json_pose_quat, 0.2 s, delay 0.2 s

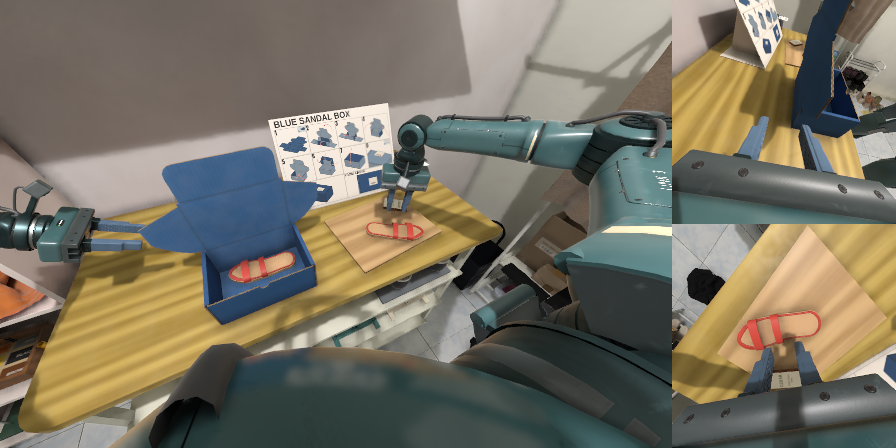R 465 -392 113, 1 0 -100, 52 86 1, 30. L 583 222 158, 0 -86 -50, -100 -1 2, 44. Base. Head -25 45. Camera 103 -35 524, 64 -30 -71, -42 -91 0
{"right": {"position": [0.465, -0.392, 0.113], "rotation": [0.007, 0.269, 0.963, 0.001], "gripper": 0.030}, "left": {"position": [0.583, 0.222, 0.158], "rotation": [0.358, 0.619, -0.607, 0.347], "gripper": 0.044}, "base": [0.000, 0.000, 0.000], "head": [-0.436, 0.787]}

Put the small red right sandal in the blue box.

{"right": {"position": [0.466, -0.400, 0.112], "rotation": [0.005, 0.278, 0.960, -0.002]}, "left": {"position": [0.583, 0.223, 0.157]}}
